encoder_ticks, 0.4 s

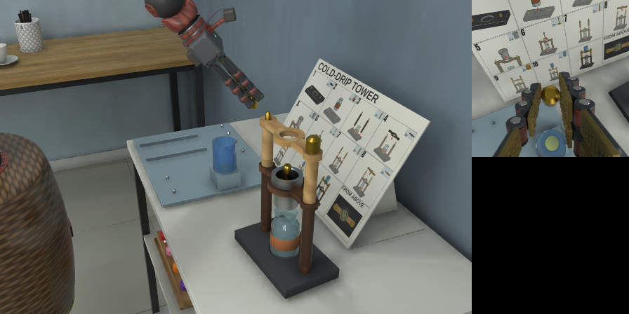R joints -9 5 36 107 -91 22 -58, 640 -12 248, 56 -30 -77, -48 -88 -1, 22. Torso joints 251. Base. Camera 83 -908 664, 44 76 -48, 86 -51 -2
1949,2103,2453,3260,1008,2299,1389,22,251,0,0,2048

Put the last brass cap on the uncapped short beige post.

2029,2052,2340,3364,1134,2298,1239,12,251,0,0,2048
